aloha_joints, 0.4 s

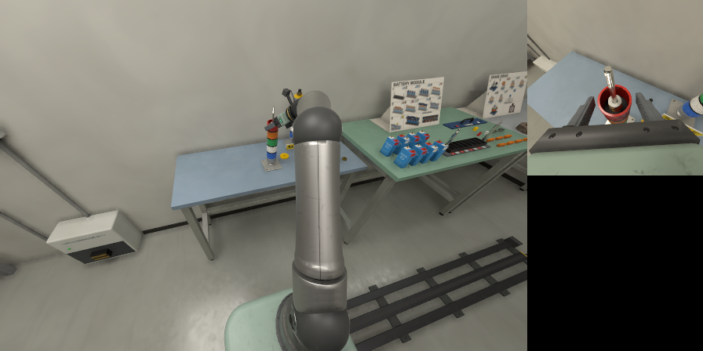R joints 11 37 -17 73 64 58 92, 746 -124 990, 63 44 -64, 57 -82 0, 74. Torso joints 380. Base. Camera 12 128 1396, 70 -20 -69, -27 -96 0
[0.200, 0.648, -0.289, 1.269, 1.122, 1.012, 1.614, 0.67, 0.380, 0.000, 0.000, 0.000]

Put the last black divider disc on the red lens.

[0.212, 0.620, -0.290, 1.311, 1.126, 1.010, 1.593, 0.67, 0.380, 0.000, 0.000, 0.000]
